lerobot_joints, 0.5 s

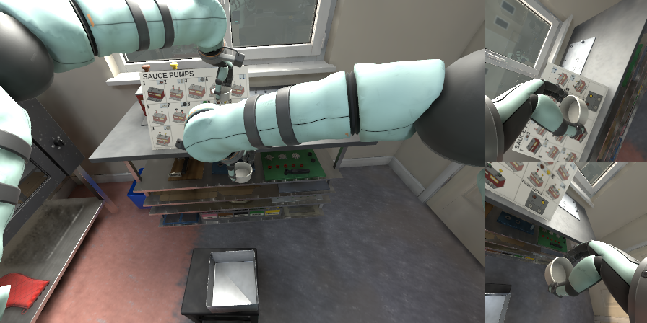R joints 129 14 -98 81 113 -96 142, 510 116 147, 0 0 -100, 95 -32 0, 48, tips 14 10 105, 20 70 105, 4 71 105. L joints 129 52 -110 67 116 -72 55, 691 207 272, 1 20 -98, -100 6 0, 47, tips 13 -6 104, 20 -66 105, 6 -67 105. Torso joints 184. Base. Head 13 31. Camera 187 22 488, 71 19 -68, 22 -97 -4
{"right_j1.pos": 128.7, "right_j2.pos": 14.4, "right_j3.pos": -98.1, "right_j4.pos": 80.8, "right_j5.pos": 113.1, "right_j6.pos": -96.3, "right_j7.pos": 141.7, "right_grip.pos": 60, "right_thumb_x.pos": 14.1, "right_thumb_y.pos": 9.5, "right_thumb_z.pos": 104.6, "right_index_x.pos": 20.0, "right_index_y.pos": 70.0, "right_index_z.pos": 105.0, "right_middle_x.pos": 4.3, "right_middle_y.pos": 70.6, "right_middle_z.pos": 105.2, "left_j1.pos": 129.0, "left_j2.pos": 51.6, "left_j3.pos": -110.1, "left_j4.pos": 66.7, "left_j5.pos": 116.2, "left_j6.pos": -71.7, "left_j7.pos": 54.5, "left_grip.pos": 59, "left_thumb_x.pos": 13.4, "left_thumb_y.pos": -6.4, "left_thumb_z.pos": 104.2, "left_index_x.pos": 20.0, "left_index_y.pos": -66.2, "left_index_z.pos": 104.9, "left_middle_x.pos": 5.6, "left_middle_y.pos": -66.6, "left_middle_z.pos": 105.3, "t1.pos": 184.5, "forward.pos": 0.0, "left.pos": 0.0, "turn_left.pos": 0.0, "pan.pos": 13.1, "tilt.pos": 31.5}

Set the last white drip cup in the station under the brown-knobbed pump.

{"right_j1.pos": 128.7, "right_j2.pos": 14.6, "right_j3.pos": -98.1, "right_j4.pos": 81.1, "right_j5.pos": 113.0, "right_j6.pos": -96.2, "right_j7.pos": 141.8, "right_grip.pos": 41, "right_thumb_x.pos": 14.9, "right_thumb_y.pos": 21.5, "right_thumb_z.pos": 103.5, "right_index_x.pos": 19.1, "right_index_y.pos": 64.1, "right_index_z.pos": 105.4, "right_middle_x.pos": 4.2, "right_middle_y.pos": 64.9, "right_middle_z.pos": 104.3, "left_j1.pos": 129.0, "left_j2.pos": 51.4, "left_j3.pos": -110.1, "left_j4.pos": 66.6, "left_j5.pos": 116.2, "left_j6.pos": -71.8, "left_j7.pos": 54.6, "left_grip.pos": 40, "left_thumb_x.pos": 14.3, "left_thumb_y.pos": -17.4, "left_thumb_z.pos": 103.4, "left_index_x.pos": 19.0, "left_index_y.pos": -60.0, "left_index_z.pos": 104.6, "left_middle_x.pos": 5.5, "left_middle_y.pos": -62.3, "left_middle_z.pos": 104.3, "t1.pos": 184.5, "forward.pos": -35.5, "left.pos": 137.6, "turn_left.pos": -6.2, "pan.pos": 13.1, "tilt.pos": 31.5}
